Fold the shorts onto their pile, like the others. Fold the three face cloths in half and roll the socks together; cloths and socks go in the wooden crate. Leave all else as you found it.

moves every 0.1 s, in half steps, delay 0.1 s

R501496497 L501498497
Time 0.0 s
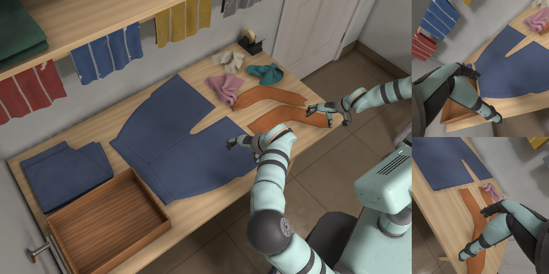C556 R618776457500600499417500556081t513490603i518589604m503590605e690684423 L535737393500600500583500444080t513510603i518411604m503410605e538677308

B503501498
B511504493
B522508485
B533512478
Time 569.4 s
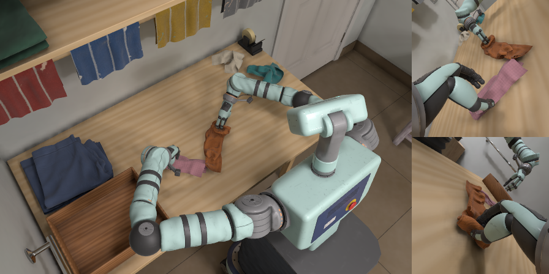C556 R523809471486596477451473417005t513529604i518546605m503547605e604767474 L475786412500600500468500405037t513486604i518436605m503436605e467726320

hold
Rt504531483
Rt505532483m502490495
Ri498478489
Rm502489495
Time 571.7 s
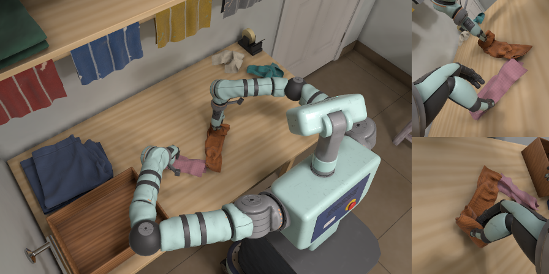C556 R520800467519591538460543419003t513529604i518544605m506544605e591748473 L474786412500600500468500405037t513486604i518436605m503436605e467725320

R494500476528486490500
R495502473527486491500
R495504473527486491500
R496504475523486492500
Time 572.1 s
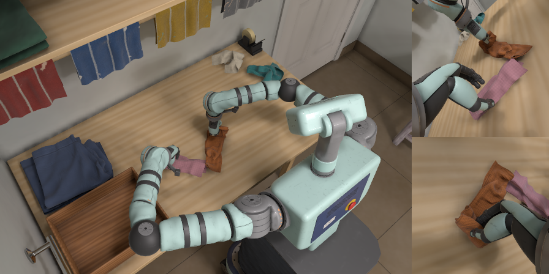C556 R518800462522578559472563427003t513529604i518544605m507544605e584744468 L474786412500600500468500405037t513486604i518436605m503436605e467725320

R495506473517484493500
R497510472512484496500
R499512471508484498500
R499512471508486498500
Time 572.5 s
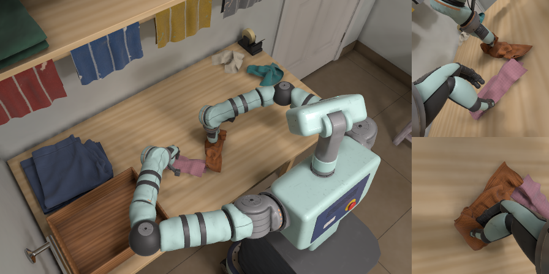C556 R516802457518568572484574434003t514528605i518544605m506544604e578744463 L474786412500600500468500405037t513486604i518436605m503436605e467725320

R500510475506488499500
R502504486
hold
hold
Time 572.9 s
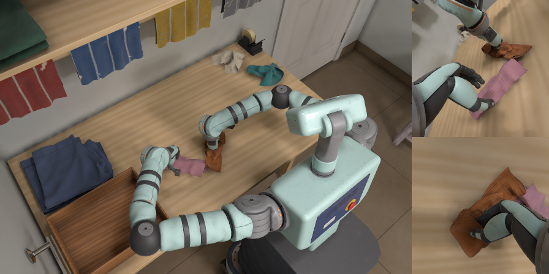C556 R515804452512564576490577437003t514528605i518544605m506544604e576745461 L474786412500600500468500405037t513486604i518436605m503436605e467726320

hold
hold
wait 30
R504498500498500501500
R503498501490500503500
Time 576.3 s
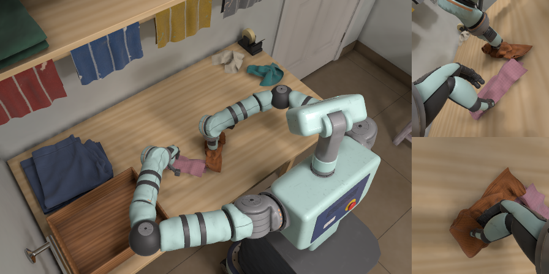C556 R515805452512565575490576436003t514528605i518544605m506544604e576745461 L474786412500600500468500405037t513486604i518436605m503436605e467726320

R503496501481500503500
R504494503472500503500
R504494503467500506500
R504496503467498506500i497479489
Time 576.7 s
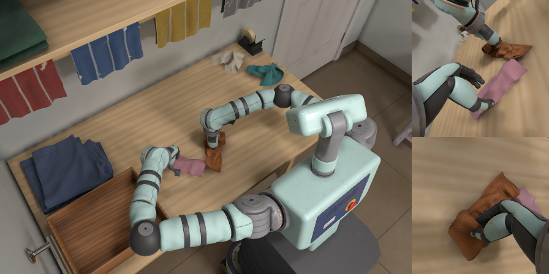C556 R515805452510577563488564424003t514529604i518544605m507544605e579747463 L474786412500600500468500405037t513486604i518436605m503436605e467726320

R504496503467500506500t504535481
R504496503471500504500
R504498503477500503500i497478488
R503498501488500502500
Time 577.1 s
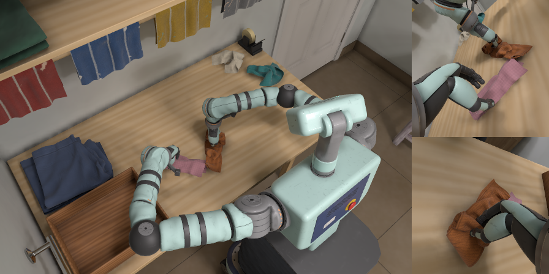C556 R515805452507590544486544411003t514529604i519545605m507544605e584751467 L475786412500600500468500405037t513486604i518436605m503436605e467726320

hold
hold
R504494500488500502500m498489494
R505494502475500504500t502528487i498484492m498493496
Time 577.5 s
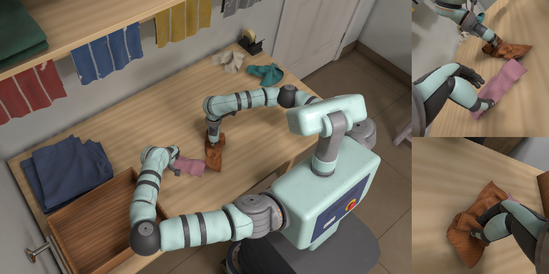C556 R515805452506592539486540409003t514529604i518545605m507544605e585752467 L474786412500600500468500405037t513486604i518436605m503436605e467725320

R505496504475500504500t500507497i500503499m497506500
R503498501477500503500t499485501i500517501m497519501
R504498498479500504500t499478500i499524500m498519500
R503498496482500505500t499475500i499524499m498517500
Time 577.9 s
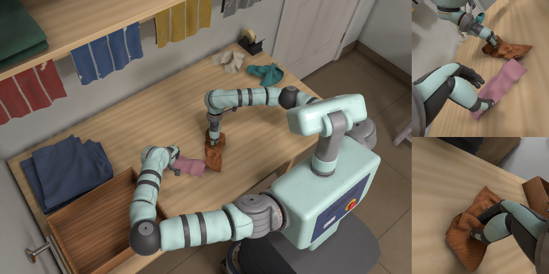C556 R516805452503598521485521403018t513524605i518555606m505556606e587755468 L475786412500600500468500405037t513486604i518436605m503436605e467726320

R503498496483500502500t500487499i499512499m499511499
R504496498483500502500t500496500i500503500m499506500
R504496498483500502500t500501500i500499500
R503498496481500503500m500501500
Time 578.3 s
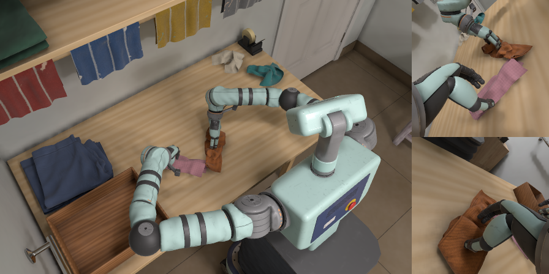C556 R516805451501600508485508401051t513507604i518571605m503570605e588758468 L474786412500600500468500405037t513486604i518436605m503436605e467725320

R503498496484500504500
R504496498486500503500
R504496498488500502500
R503496496488500502500
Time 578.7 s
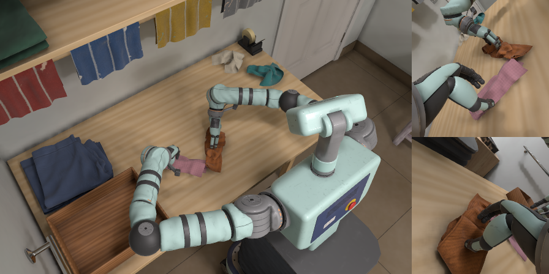C556 R515805450499600496485495401050t513508604i518570605m503570605e589760467 L474786412500600500468500405037t513486604i518436605m503436605e467725320

R503496496488500502500
R503494496488500502500t500501500
R503494496486500503500
R503496496488500502500
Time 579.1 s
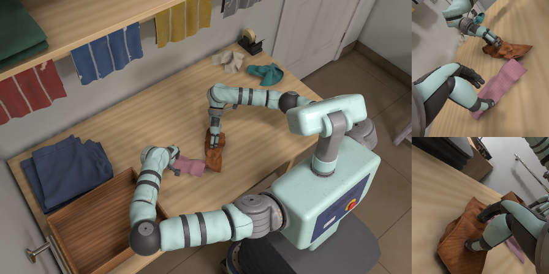C556 R515804449498599486485486402050t513508604i518570605m503570605e588761467 L474786412500600500468500405037t513486604i518436605m503436605e467725320

R504496498492500502500
hold
R503498501500500500500
Rt500502500
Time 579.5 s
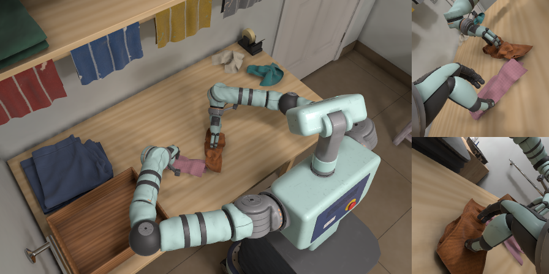C556 R515804449497598481485480403050t513508604i518570605m503570605e588762466 L474786412500600500468500405037t513486604i518436605m503436605e467725320

hold
hold
Rt500501501
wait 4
R504480500502504499500t500497499i500502500m500502500
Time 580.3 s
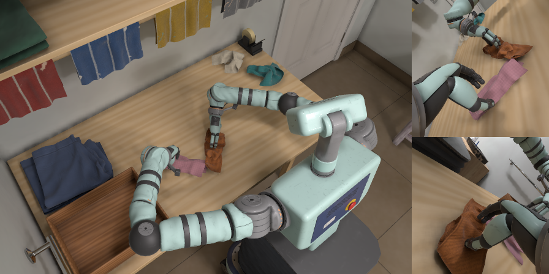C556 R515804449497598481485481403049t513509605i518570605m503570605e588762466 L474786412500600500468500405037t513486604i518436605m503436605e467725320

R504464503504508498500
R503468510504512500500m500502500
R504480521504512500500
R508492541504512500500
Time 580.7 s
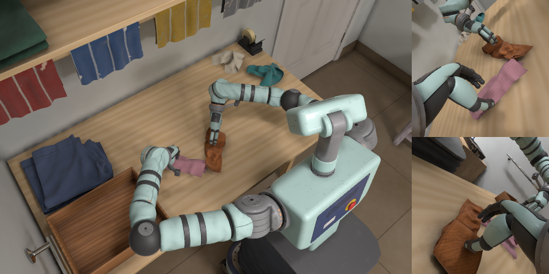C556 R515799451496599484478484404053t512506604i518572605m503572605e590760469 L474786412500600500468500405037t513486604i518436605m503436605e467725320

R512498557502512499500
R512500553500512500500
R510502537496510502500
R508510520485506506500
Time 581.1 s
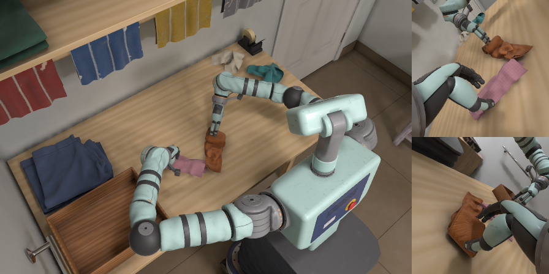C556 R517799462495599485470484406054t512506604i518572605m503572605e593758471 L474786412500600500468500405037t513486604i518436605m503436605e467726320

R505516509473502509500
R504520503470500511500
R504524503473500509500e470518468
R504524503477500508500e461510464
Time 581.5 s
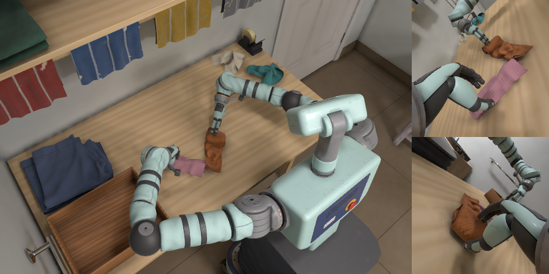C556 R517803464488593466470465411054t512506604i518572605m503572605e592762469 L474786412500600500468500405037t513486604i518436605m503436605e467725320

R505520497480500506500e456494464
R505510497e470490477
R507500496498498501500
hold
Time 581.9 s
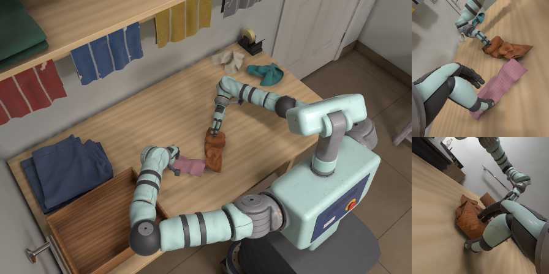C556 R517807464485588456471453416053t512506604i518572605m503573605e585763462 L474786412500600500468500405037t513486604i518436605m503436605e467725320

hold
R503500494504502500500t501503500i500497500m500498500
R503502492506502499500t500509500i500492500m500492500
R503502492506502499500t500513500i500488500m500488500
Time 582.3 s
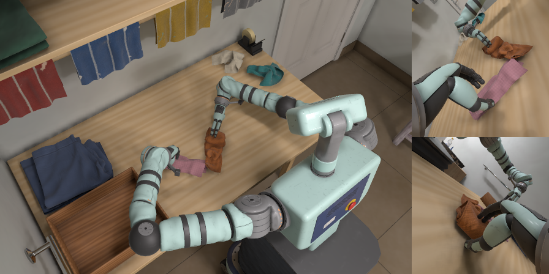C556 R517807463485589458471455415050t513508604i518571605m503572605e585763463 L474786412500600500468500405037t513486604i518436605m503436605e467725320

R502502490t500512500i500488500m500488500
R503500492504500498500t500510500i500488500m500488500
R503500492t500508500i500495500m500495500
R504500491503500501500t500502500i500494500m500495500
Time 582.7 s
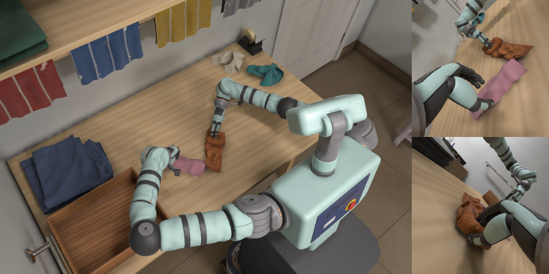C556 R516808462487591461470458414024t513521604i518557606m503558606e587766463 L474786412500600500468500405037t513486604i518436605m503436605e467725320

R505500493t500503500m500496500
R503500494500500500500t501505499i500494499m500497499
R502500495t502520494i499486495m500492497
R502500495t504530487i499479491m501489495
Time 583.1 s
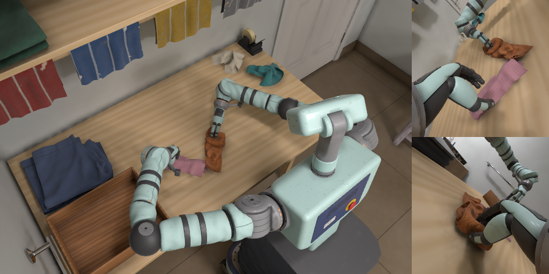C556 R516809461486591461471459414017t513525604i518554606m503555605e588767463 L475786412500600500468500405037t513486604i518436605m503436605e467725320

R503500494t503524490i499482493m501490497
R503500494t503517493i500485495m501492498
Rt502514495i501487496m500494499
R503500496t502511497i501490497
Rt501508498i500492498m500496499
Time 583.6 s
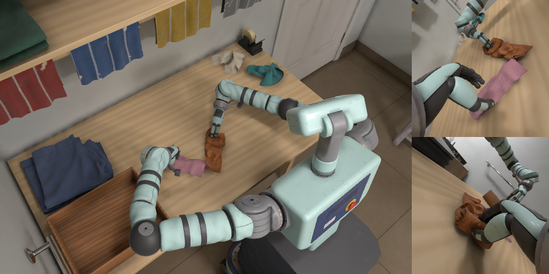C556 R516809460486591461471459414009t512530603i517551605m504552605e588767463 L475786412500600500468500405037t513486604i518436605m503436605e467726320

Rt501505498i499494498
Rt501504499i499495499m500497500
Rt501506498i500494498m500497499
Rt502517495i500488496m500494498
Rt504528487i499481491m500490495
Rt504531484i498478489m500488495
R505500497
